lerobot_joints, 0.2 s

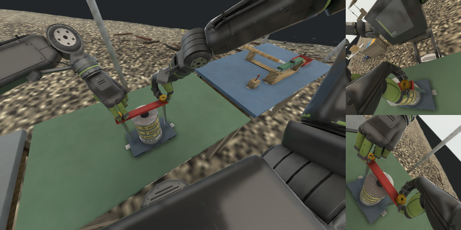R joints 153 34 -146 128 94 -28 51, 415 -120 978, -1 0 -100, 86 51 -1, 24, tips 14 27 124, 24 66 125, 6 66 125, -10 43 56, -22 42 51. L joints 101 26 -91 87 137 -93 -86, 391 55 978, 0 -1 -100, 86 50 0, 24, tips 15 -27 124, 24 -66 125, 6 -67 125, -10 -43 56, -22 -41 51. Torso joints 330. Base. Head -22 52. Camera 92 -29 1292, 57 -23 -79, -38 -93 0
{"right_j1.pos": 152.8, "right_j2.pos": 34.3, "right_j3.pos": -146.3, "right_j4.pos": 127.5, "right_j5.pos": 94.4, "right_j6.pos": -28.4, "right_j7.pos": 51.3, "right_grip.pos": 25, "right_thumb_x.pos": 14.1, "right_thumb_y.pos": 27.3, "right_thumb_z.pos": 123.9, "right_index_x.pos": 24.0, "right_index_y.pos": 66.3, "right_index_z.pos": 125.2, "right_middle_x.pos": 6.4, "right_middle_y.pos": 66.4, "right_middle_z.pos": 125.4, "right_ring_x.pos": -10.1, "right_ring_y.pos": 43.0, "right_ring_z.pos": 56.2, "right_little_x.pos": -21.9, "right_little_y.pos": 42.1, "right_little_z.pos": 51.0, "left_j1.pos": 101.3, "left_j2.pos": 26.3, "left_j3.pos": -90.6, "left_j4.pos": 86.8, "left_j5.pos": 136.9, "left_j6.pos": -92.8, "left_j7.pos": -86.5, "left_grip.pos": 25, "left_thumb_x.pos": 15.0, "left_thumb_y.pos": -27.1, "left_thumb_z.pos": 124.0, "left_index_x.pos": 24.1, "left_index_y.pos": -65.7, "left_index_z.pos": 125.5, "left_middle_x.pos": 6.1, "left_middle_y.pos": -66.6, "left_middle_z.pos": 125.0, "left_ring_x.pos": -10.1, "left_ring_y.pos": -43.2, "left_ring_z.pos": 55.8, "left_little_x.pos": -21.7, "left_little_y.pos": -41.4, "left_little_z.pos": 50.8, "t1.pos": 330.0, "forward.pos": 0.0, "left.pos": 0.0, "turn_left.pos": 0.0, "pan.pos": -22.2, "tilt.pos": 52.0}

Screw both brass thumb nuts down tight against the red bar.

{"right_j1.pos": 152.2, "right_j2.pos": 31.0, "right_j3.pos": -143.1, "right_j4.pos": 129.7, "right_j5.pos": 84.0, "right_j6.pos": -37.6, "right_j7.pos": 78.1, "right_grip.pos": 9, "right_thumb_x.pos": 17.2, "right_thumb_y.pos": 39.2, "right_thumb_z.pos": 120.9, "right_index_x.pos": 22.8, "right_index_y.pos": 60.1, "right_index_z.pos": 123.3, "right_middle_x.pos": 6.3, "right_middle_y.pos": 60.3, "right_middle_z.pos": 123.5, "right_ring_x.pos": -10.4, "right_ring_y.pos": 42.9, "right_ring_z.pos": 56.0, "right_little_x.pos": -21.4, "right_little_y.pos": 41.7, "right_little_z.pos": 50.9, "left_j1.pos": 100.8, "left_j2.pos": 21.1, "left_j3.pos": -90.1, "left_j4.pos": 82.4, "left_j5.pos": 135.9, "left_j6.pos": -102.1, "left_j7.pos": -98.0, "left_grip.pos": 9, "left_thumb_x.pos": 15.0, "left_thumb_y.pos": -36.1, "left_thumb_z.pos": 121.5, "left_index_x.pos": 23.0, "left_index_y.pos": -60.2, "left_index_z.pos": 124.0, "left_middle_x.pos": 6.1, "left_middle_y.pos": -63.1, "left_middle_z.pos": 123.5, "left_ring_x.pos": -10.2, "left_ring_y.pos": -42.8, "left_ring_z.pos": 55.7, "left_little_x.pos": -21.1, "left_little_y.pos": -40.8, "left_little_z.pos": 51.4, "t1.pos": 329.7, "forward.pos": -0.1, "left.pos": -0.1, "turn_left.pos": 0.0, "pan.pos": -22.0, "tilt.pos": 52.0}
